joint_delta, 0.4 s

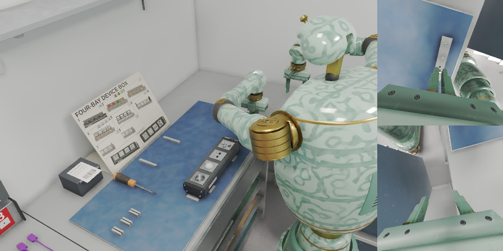R joints 107 61 -105 99 -118 97 -108, 499 -356 118, 0 -1 -100, 90 43 0, 61. L joints 83 -8 -83 64 108 -111 -138, 496 -92 62, -1 0 -100, -90 -43 1, 8. Torso joints 281. Base. Camera -416 778 904, 72 -41 -56, -54 -84 -8

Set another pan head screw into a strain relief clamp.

R500500500500500500501500 L550535509566577449556492 B500500500
